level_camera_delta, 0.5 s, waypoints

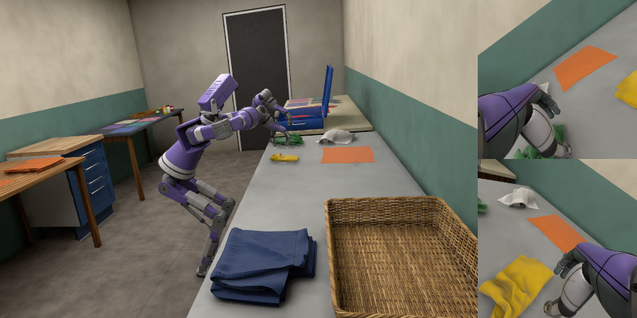R 182 493 1889, 0 100 3, 100 0 0, 50, tips 15 14 124, 21 79 125, 4 79 125, -13 80 121. L 238 442 2183, -1 100 -3, -97 0 25, 54, tips 15 -12 125, 21 -81 125, 4 -81 125, -13 -82 122. Base. Camera 608, -3 28 96, 99 12 0

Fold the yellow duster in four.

R533515497504486498501t500500501i500500500m500500500r500499500 L508539400497505501495t499497500i500504500m500504500r500504500 B500500500
